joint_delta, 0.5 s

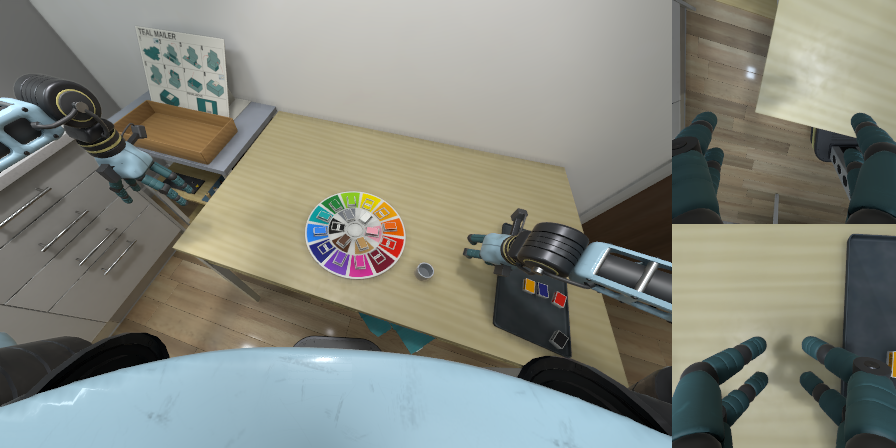R joints 64 94 -94 136 -137 59 -14, 379 -357 86, 40 -12 -91, -31 -95 -1, 30, tips 19 -23 131, 19 23 131, -19 23 131, -19 -23 131. L joints 107 81 -108 98 -88 88 -73, 439 443 195, 0 0 -100, 0 -100 0, 112, tips 19 66 131, 19 -66 131, -19 -66 131, -19 66 131. Torso joints 678. Base. Camera 121 4 611, 52 3 -85, 5 -100 0

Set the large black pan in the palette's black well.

R486743423520484376496499t500500500i500500500m500500500r500500500 L500499500499500500500500 B500500500
